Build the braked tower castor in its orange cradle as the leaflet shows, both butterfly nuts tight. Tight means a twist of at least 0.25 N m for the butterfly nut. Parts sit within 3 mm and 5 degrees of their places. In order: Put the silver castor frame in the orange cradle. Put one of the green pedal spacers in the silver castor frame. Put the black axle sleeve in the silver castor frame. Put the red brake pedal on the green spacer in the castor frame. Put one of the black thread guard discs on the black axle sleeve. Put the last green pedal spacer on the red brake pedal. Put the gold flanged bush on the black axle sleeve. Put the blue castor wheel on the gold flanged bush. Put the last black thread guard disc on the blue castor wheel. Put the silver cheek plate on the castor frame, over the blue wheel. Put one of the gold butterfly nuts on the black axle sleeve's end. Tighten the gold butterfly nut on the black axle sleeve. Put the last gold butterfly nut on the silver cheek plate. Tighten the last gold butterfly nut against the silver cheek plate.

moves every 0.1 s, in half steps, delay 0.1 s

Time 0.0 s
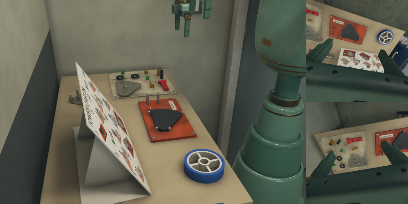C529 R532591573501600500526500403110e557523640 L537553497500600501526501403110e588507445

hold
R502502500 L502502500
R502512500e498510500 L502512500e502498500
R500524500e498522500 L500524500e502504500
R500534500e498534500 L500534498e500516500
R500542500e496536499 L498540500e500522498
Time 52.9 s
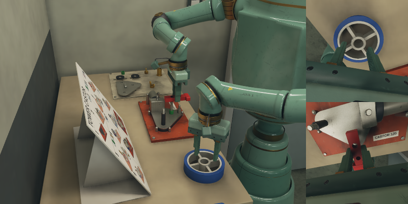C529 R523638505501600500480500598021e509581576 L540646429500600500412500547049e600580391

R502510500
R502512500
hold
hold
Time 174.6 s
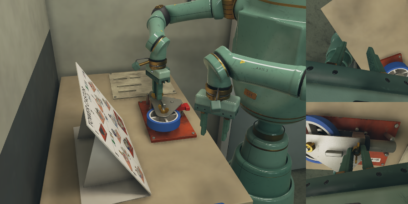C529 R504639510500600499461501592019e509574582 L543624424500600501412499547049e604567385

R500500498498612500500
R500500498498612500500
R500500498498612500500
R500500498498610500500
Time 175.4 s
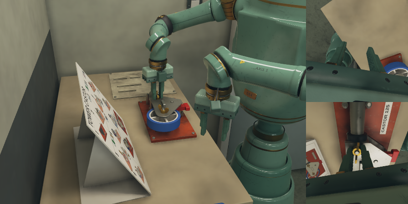C529 R504639510500600500595500532019e512584582 L542624424500600501412500547049e604567385

R502500498498612498500
R503500496498604500500
R503500496498566500500
hold
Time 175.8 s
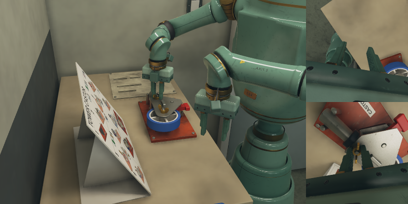C529 R504639510500600500591500458019e515590581 L542624424500600501412500547049e604567385

R502500498498504500500
hold
hold
R502500498498498500514
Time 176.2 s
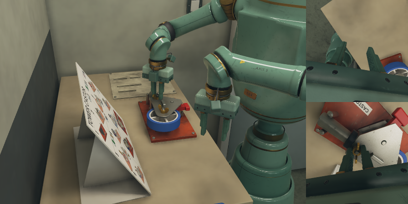C529 R504639510500600500588500453019e515591581 L542624424500600501412500547049e604567385

R502500498498498500513
hold
hold
R500494500500498500500
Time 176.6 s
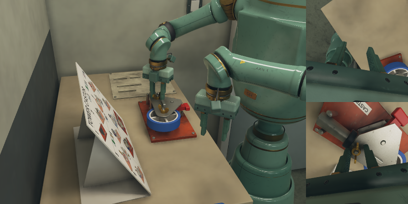C529 R504639510500600499589500454032e516591581 L543624424500600501412499547049e604567385

R500472500500486500500
R500452500500466500500
R500462500500432500500
R502484500500404500500
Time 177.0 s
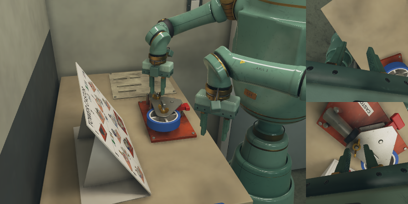C529 R504633510500600499595500470032e514588581 L543624424500600501412500547049e604567385

R500498500500392500500
R500500500500390500500
R500498500500390502500
R502498500500390502500
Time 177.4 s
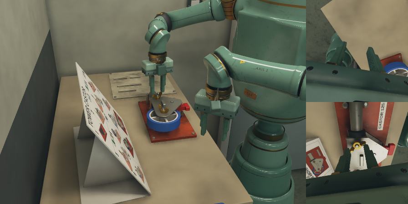C529 R504632510501600499588500547032e511581582 L542624424500600501412500547049e604567385

R502498500500390502500
R500498500500390502500
R500498500500390502500
R500500502500390500500
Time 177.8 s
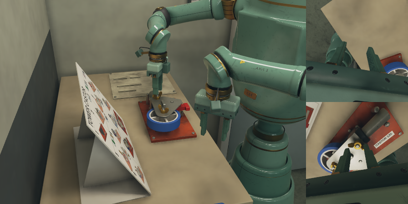C529 R504632510500600499526501597032e510576582 L543624424500600501412500547049e604567385

R502500502500388500500
R502498500500390502500
R500498500500390502500
R500498500500390502500
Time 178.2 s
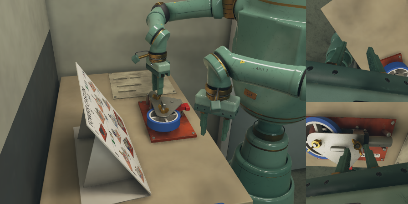C529 R504632510501600499439501579032e508570582 L543624424500600501412500547049e604567385

R500500500500390502500
R500500500500390502500
R502498500502390500500
R502498500502388500500
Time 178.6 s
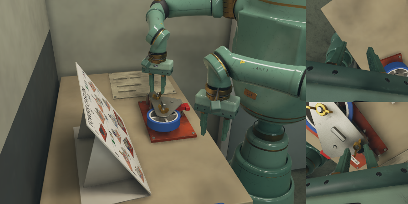C529 R504632510500600499402501521032e508566582 L543624424500600501412500547049e604567385

R500498500500388502500
R500498500500390502500
R500498500500390500500
R502500500500390500500
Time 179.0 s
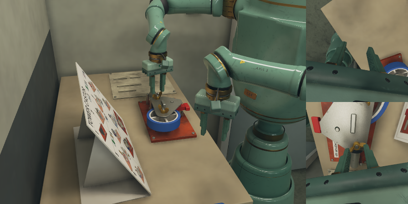C529 R504632510500600499425499434032e507561581 L543624424500600501412500547049e604567385

R502500502500390500500
R502498502502390502500
R500498500502390502500
R500498500500388500500
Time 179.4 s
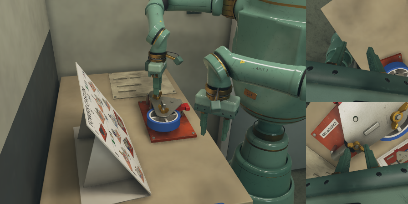C529 R504632510500600499486499401032e507558580 L543624424500600501412500547049e604567385

R500498500500390500500
R500502500500394502500
R502516500502420502500
R500530500502446500500
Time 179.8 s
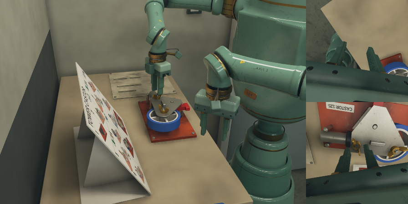C529 R504633510500600498560499420032e506554579 L543624424500600501412500547049e604567385

R500532500500460500500
R500526502500466500500
R502514500500478500500
R502504500
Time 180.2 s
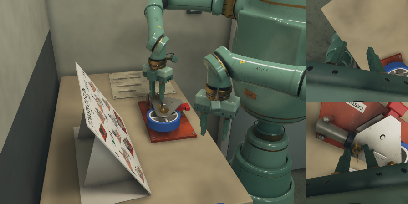C529 R504639510501600499580499440032e506555577 L542624424500600501412500547049e604567385

hold
hold
R500500500500500500468
hold
hold
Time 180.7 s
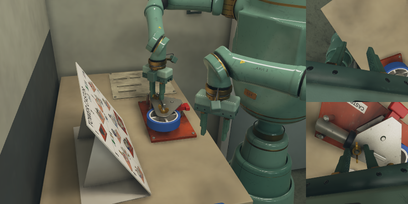C529 R504639510501600499581499441024e506556577 L543624424500600501412500547049e604567385

hold
R502498500500524500500
R502498500500568500500
R502500500500600500500
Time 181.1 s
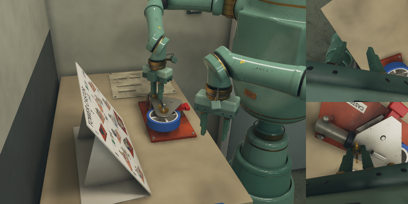C529 R504639510501600499572499431019e506557577 L542624424500600501412500547049e604567385

R502500500498610500500
R502500500498610500500
R502500498498610500500
R502500498498610500500
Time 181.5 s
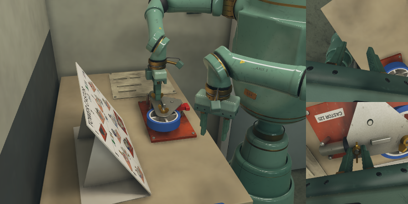C529 R504639510500600499511499401019e506560578 L542624424500600501412500547049e604567385

R502500498498612500500
R502500498498612500500
R503500496498610500500
R503500496498610502500
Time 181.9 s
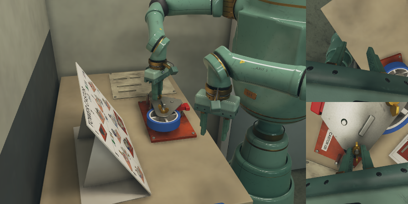C529 R504639511500600500435500424019e507564580 L542624424500600501412500547049e604567385

R503500496498610502500
R503500496498610500500
R503500496498610500500
R501500496498610500500
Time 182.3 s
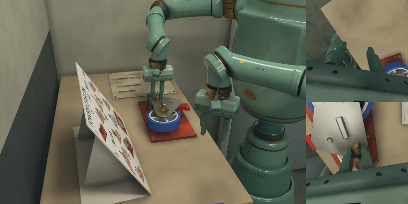C529 R504639511500600501400500505019e508570580 L542624424500600501412500547049e604567385

R501500496498610502500
R501500496498610502500
R501500496498612502500
R501500496498610500500
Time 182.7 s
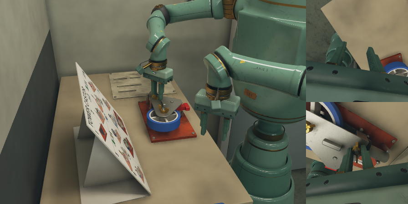C529 R504639511500600501428499569019e509574581 L543624424500600501412500547049e604567385

R501500496498610500500
R499500496498612500500
R499500496498610500500
R498500498498600500500
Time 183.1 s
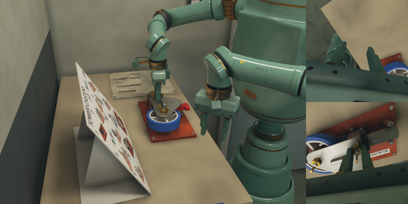C529 R505639510501600501501499600019e510579581 L543624424500600501412500547049e604567385

R498500498500586500500
R500500498500570500500
R500500498500556500500
R500500498500536500500
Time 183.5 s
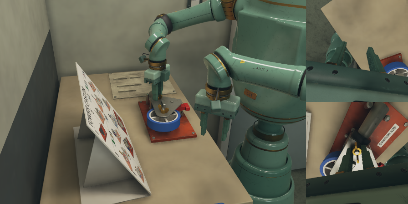C529 R504639510501600500561499579020e512583581 L543624424500600501412500547049e604567385

R500500498500518500500
hold
hold
R500500500500532502500
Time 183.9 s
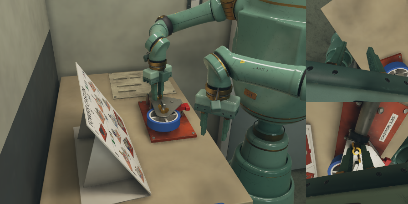C529 R504639510501600500574499568020e512585581 L543624424500600501412500547049e604567385

R500500500500566500500
R500500500498580500500e504506503
R500500500500580500500
R500500502500580500500
